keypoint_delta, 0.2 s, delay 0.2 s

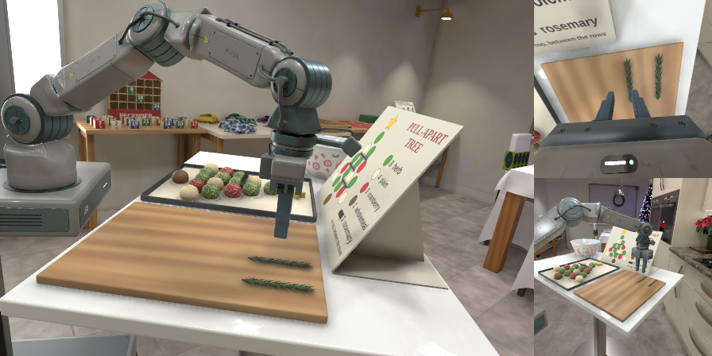R 48 227 516, -1 100 0, -13 0 -99, 31. Base. Camera 303, 3 28 96, 99 -10 0

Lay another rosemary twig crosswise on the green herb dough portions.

R502522486499500499506499498 B500500500
